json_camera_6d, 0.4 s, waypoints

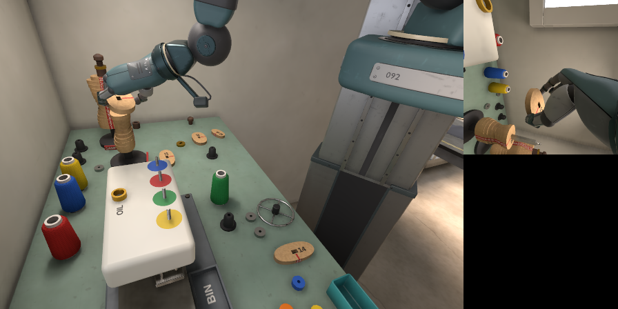R -240 -116 505, -56 22 80, -78 16 -60, 35, tips 15 11 124, 16 78 125, 7 45 64. Base. Camera 478, 7 -84 -54
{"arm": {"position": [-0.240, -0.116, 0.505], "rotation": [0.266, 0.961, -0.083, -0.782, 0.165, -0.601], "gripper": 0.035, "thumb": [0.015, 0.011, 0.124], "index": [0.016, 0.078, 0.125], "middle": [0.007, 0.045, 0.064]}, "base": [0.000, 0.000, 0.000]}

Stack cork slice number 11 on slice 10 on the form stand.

{"arm": {"position": [-0.311, -0.231, 0.599], "rotation": [0.217, 0.908, -0.358, -0.946, 0.105, -0.307], "gripper": 0.020, "thumb": [0.015, 0.018, 0.124], "index": [0.016, 0.071, 0.125], "middle": [0.007, 0.044, 0.064]}, "base": [0.000, 0.000, 0.000]}
